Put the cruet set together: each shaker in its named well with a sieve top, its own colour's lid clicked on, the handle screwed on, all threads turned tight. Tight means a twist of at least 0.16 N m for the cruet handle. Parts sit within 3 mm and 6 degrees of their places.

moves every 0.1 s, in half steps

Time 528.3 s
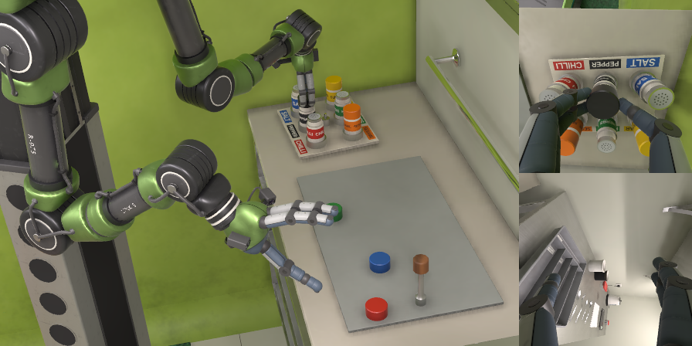C535 R502710500591520464519402492126t500425646i512574647m488574647e384726550 L502785746500600496492504600034t500524644i512473646m488472646e444725663

hold
hold
hold
L496508499
L496516499
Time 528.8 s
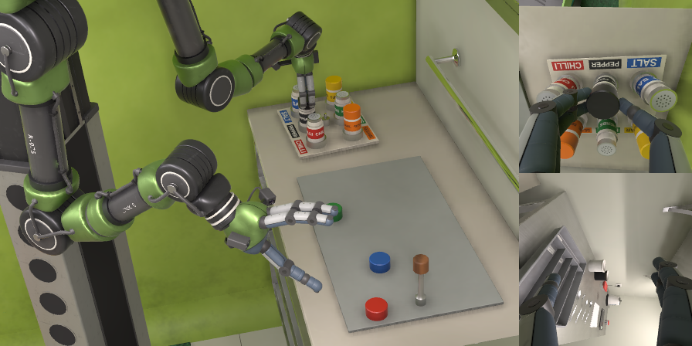C535 R502710500591520464519402492126t500425646i512574647m488574647e384726550 L502786746501600497492504600034t500524644i512473646m488472646e444725663

L496524499t500459477
L498526499
L498526499
L497532498
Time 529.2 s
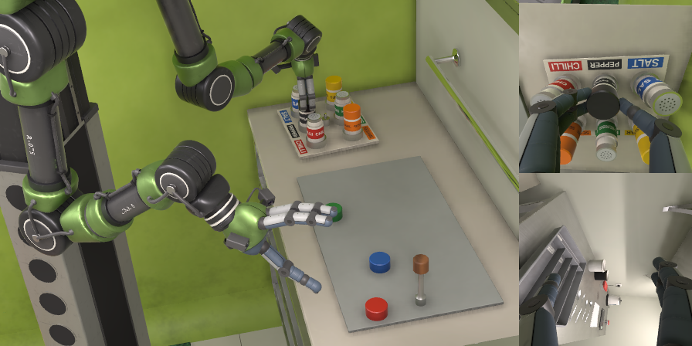C535 R502711499591520464519402492126t500425646i512574647m488574647e384726550 L502788746501600497492503600034t500524644i512473645m488473646e444725663

L497532498t500458474i500537484m500538484
hold
L497530498
hold
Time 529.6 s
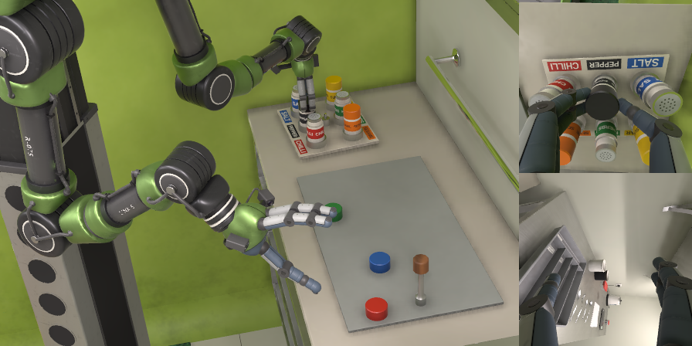C535 R501711499591520464519402492126t500425646i512574647m488574647e384726550 L502789746501600497492503600034t500523643i512472645m488471646e445725664

L496528495499498502500
L496528495
hold
hold
L496512495500500500500t500478491i500521495m500521495
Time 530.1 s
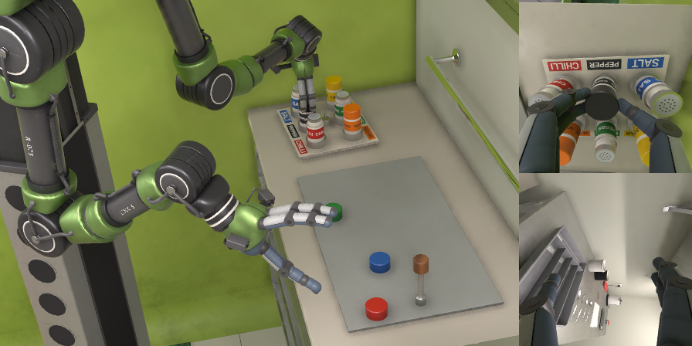C535 R502711499591520464519402492126t500425646i512574647m488574647e384726550 L502789746501600496491504600034t500523642i512472645m488471646e445725664

L496500495500502500500t500501500i500501500m500501500
L496498495t500501500i500499500m500499500
Lt500502500i500497500m500497500
Lt500502500i500497500m500497500
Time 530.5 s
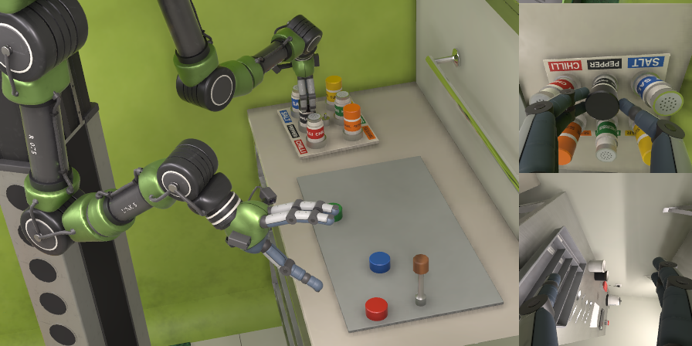C535 R502710500591520464519402492126t500425646i512574647m488574647e384726550 L503789746501600496492504600040t500526643i512469646m488469646e444725663

Lt500507501i500495500m500495500
Lt500510502i500494500
Lt500510502i500496500
L496500499504500501500t500505502i500498501
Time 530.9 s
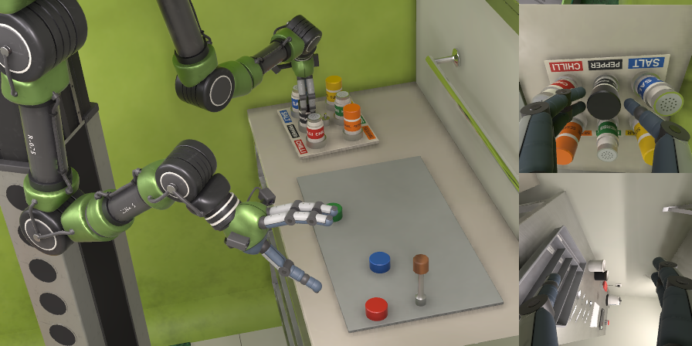C535 R502710500591520464519402492126t500425646i512574647m488574647e384726550 L502788745501600496492504600055t500536645i512464646m488464646e444725663

L498496499507500500500
L497476498507498500500
L498452489
L500436461503504500500
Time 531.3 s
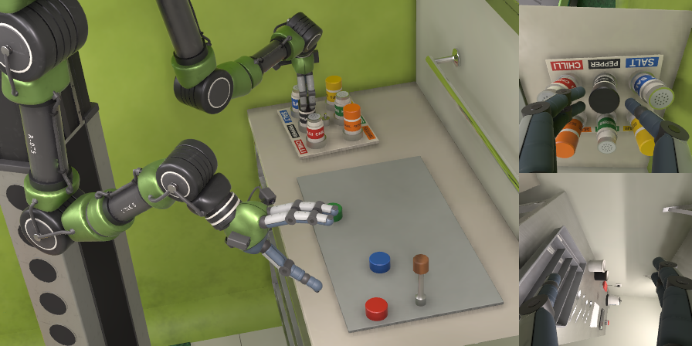C535 R502710500591520464519402492126t500425646i512574647m488574647e384726550 L503784745500600500492500600056t500537646i512464647m488464646e443725661

L505434427500512500500
L506456394500520500500
L507482375500524500500
L509506365500526500500
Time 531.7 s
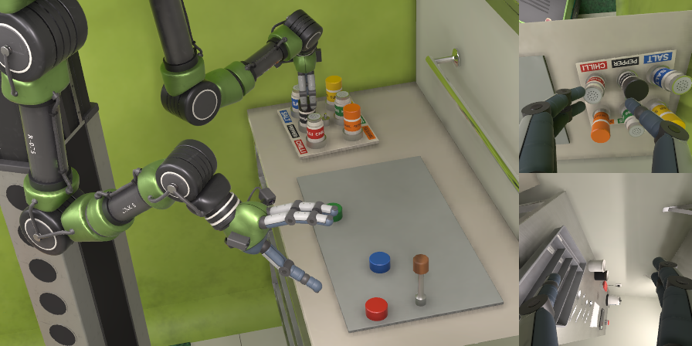C535 R502710500591520464519402492126t500425646i512574647m488574647e384726550 L504777728500600501503499600056t500537646i512464647m488464646e436727653

L511518363500526500500
L511522363497524500500
L509524365497524500500
L509524365498524499500
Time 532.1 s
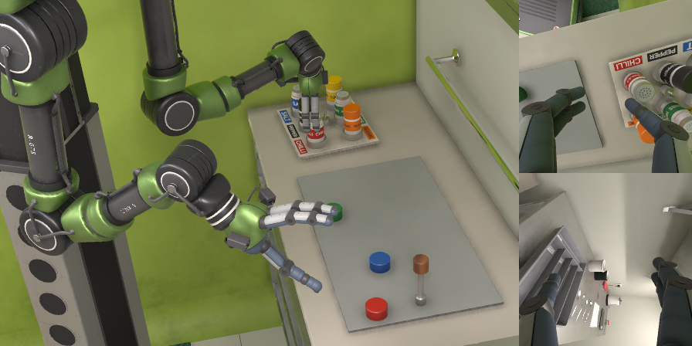C535 R502710500591520464519402492126t500425646i512574647m488574647e384726550 L506780705500600501517500599056t500537646i512464647m488464646e426727645

L509524365498526499500
L511524363498526499500
L511524363498526499500
L512524362498526499500
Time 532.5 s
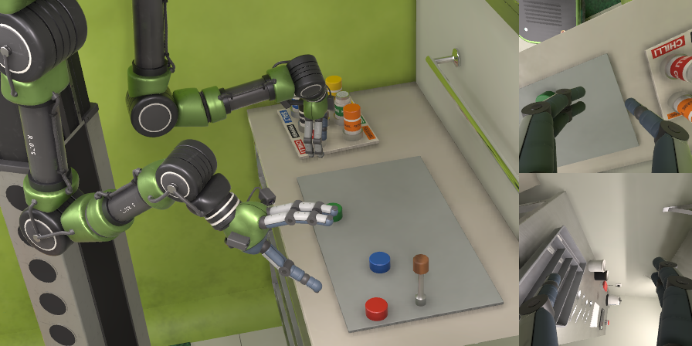C535 R502710500591520464519402492126t500425646i512574647m488574647e384726550 L508783683500600501531499595056t500537646i512464647m488464646e416726644

L511524363498526499500
L511524363497524500500
L511524366497524500500
L510526378498522499500
